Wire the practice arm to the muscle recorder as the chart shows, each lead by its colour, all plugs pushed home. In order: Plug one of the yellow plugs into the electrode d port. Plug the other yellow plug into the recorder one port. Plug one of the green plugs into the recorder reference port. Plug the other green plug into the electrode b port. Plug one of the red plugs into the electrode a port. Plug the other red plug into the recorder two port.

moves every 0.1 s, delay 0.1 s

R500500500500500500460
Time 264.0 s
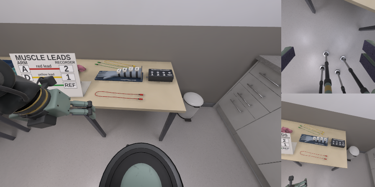C547 R441574290496597526596497527120e417574211

R505497505499499500460e502484497
R513491512498498499460e503466499
R522487521496497499460e505446506
R530486531495496499460e509431514
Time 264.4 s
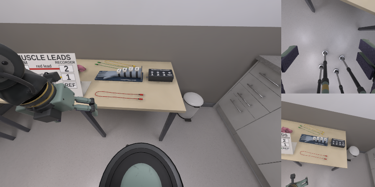C547 R445571293497597524596496529106e417567211

R535488536494495498460e509433529
R537491537493495498460e500455550
R537495538493494498460e492477569
R537499538493494499460e493487574
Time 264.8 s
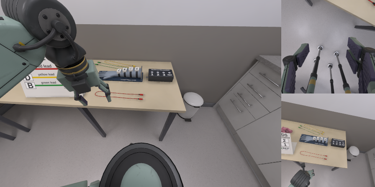C547 R460567308497599513593498536070e420541225

R537502538493493499461e498494577
R537505537493492500500e504499577
R537507537493492500500e511498571
R538509537493492500500e519491562
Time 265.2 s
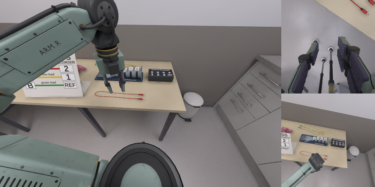C547 R476568324497600501589502546033e419537257

R538511537493491501500e525486554
R536513536493490501500e528487549
R536514536494490501500e528499553
R536515535494490502500e528509554
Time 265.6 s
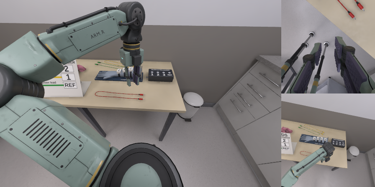C547 R492573340496599489581510558026e430532283

R537517534494489502500e532508549
R536519534495489502500e535505543
R531517530497490502500e532504534
R523514523498492502500e525504525
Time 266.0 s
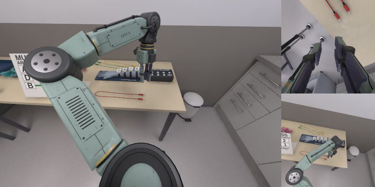C547 R507580355495598479571519568026e444535304

R514509514499495501500
hold
hold
hold
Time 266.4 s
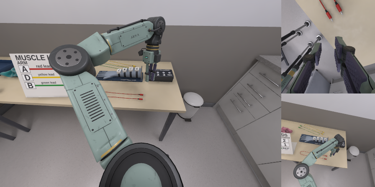C547 R513583359495597476566521572026e452536312

hold
hold
B503503500
B508508500
B513514500
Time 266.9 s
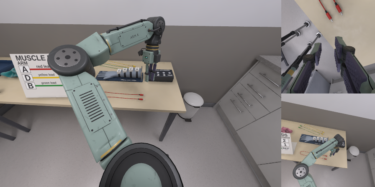C547 R512583360495597477566521572026e451536311

B518520500
B523524500
B528528499
B531532499
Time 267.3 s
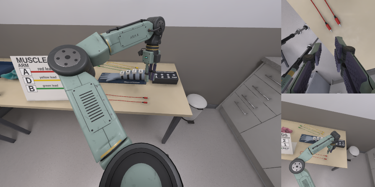C547 R512583359495597477566521572026e453536310

B535537499
B538540500
B539541500
B540541500
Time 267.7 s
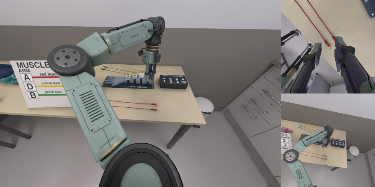C547 R512583359495597477566521572026e454536309

B541543499
B542543499
B540542499
B540541500
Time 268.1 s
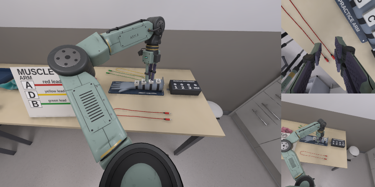C547 R512583359495597477566521572026e454536309

B537539500
B535536500
B532534499
B528530499
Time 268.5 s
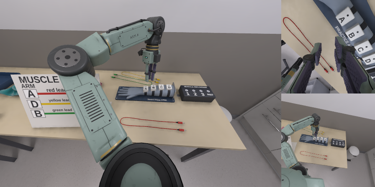C547 R512583359495597477566521572026e453536310

B524525500
B519519500
B515515500
B509510500
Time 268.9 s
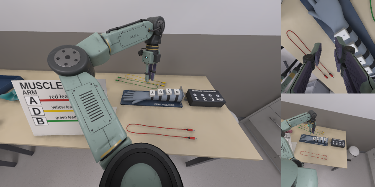C547 R512583359495597477566521572026e452536311

hold
hold
hold
hold
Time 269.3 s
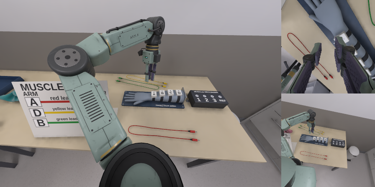C547 R512583359495597477566521572026e451536312

hold
R507505507501498500500
R516510515501496500500
R524515523502494501500
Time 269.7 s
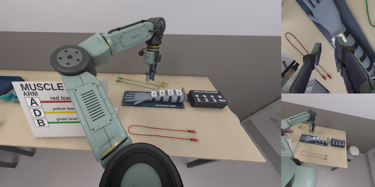C547 R515584362495597478565520574026e452537312

R530517529503492501500e528507521
R533518532504491500500e532506521
R533518532504491500500
R533519532504491500500
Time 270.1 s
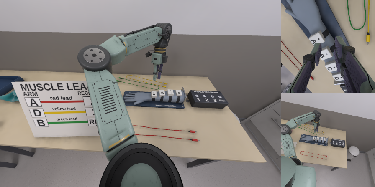C547 R527592374497598480556518581026e463540321

R533520531504491500500
R533521531505490500500
R531522529505491500500e534511513
R526522524504492500500
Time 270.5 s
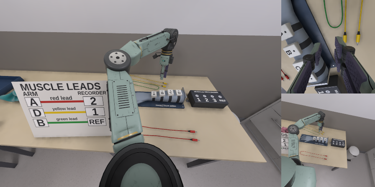C547 R541600387499599485544514589026e479547329

R520519518503494500500
R513515512503496499500
R507511507502497499500
R502506504
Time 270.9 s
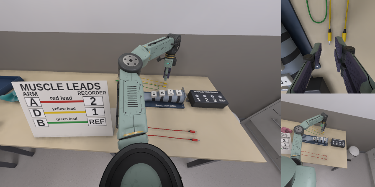C547 R549608393500599488537511592026e489551333

hold
hold
hold
R497506500500501500494
R494513500500502500500
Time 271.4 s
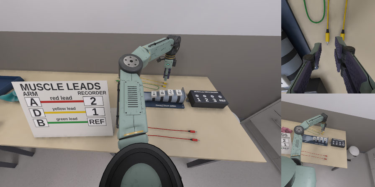C547 R549609394501599489536510593026e489552333

R493523500500502500500
R495529499e493510502
R497528498500501501500
R499521497
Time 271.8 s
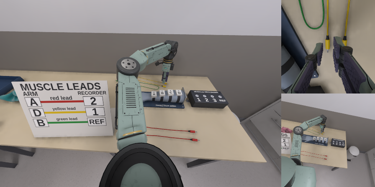C547 R547618394500599489538510592020e486556334

R500514498
R500509499
hold
R500501500
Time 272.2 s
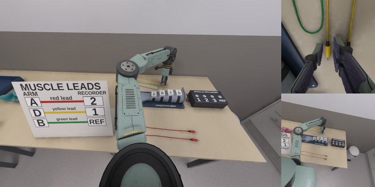C547 R546625393499599489538511592020e485559334

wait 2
R500501500
R500503500
R500505500
R500505500
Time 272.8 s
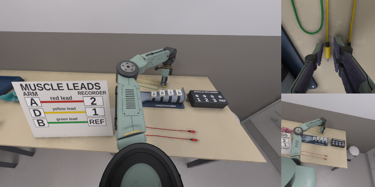C547 R546626393499599489538511592020e485560334

R500505500
R500500500
hold
hold
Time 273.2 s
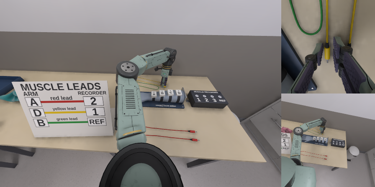C547 R546626393499599489538510592020e485560334

hold
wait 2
R500501499
R500502499
hold
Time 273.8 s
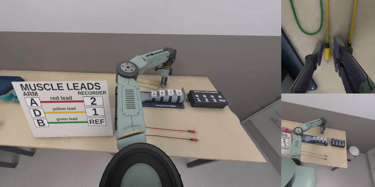C547 R546626393499599489538510592020e485560334

R500502500
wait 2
R500502500500500499480
R500501500
hold
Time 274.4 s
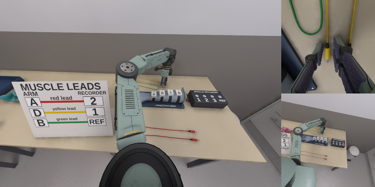C547 R546626393500599490539510592019e485560334

hold
hold
R501487499500503500500
R501472499501506500500
